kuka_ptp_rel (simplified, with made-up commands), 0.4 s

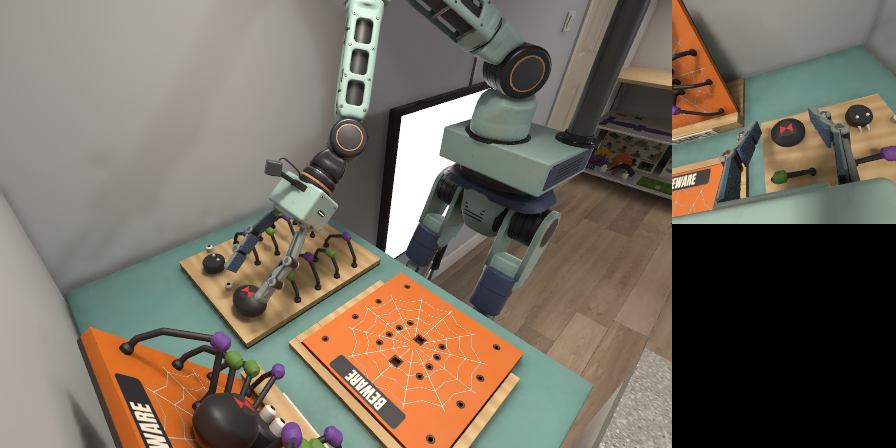R joints 32 52 37 112 19 -28 133, 692 -2 72, 76 7 -65, 9 -100 0, 84. Torso joints 417. Camera 848 439 486, -50 -66 -57, -80 60 2

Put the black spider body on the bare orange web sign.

PTP_REL {A1 -0.03, A2 0.35, A3 -0.01, A4 -0.10, A5 -0.17, A6 -0.21, A7 -0.01}
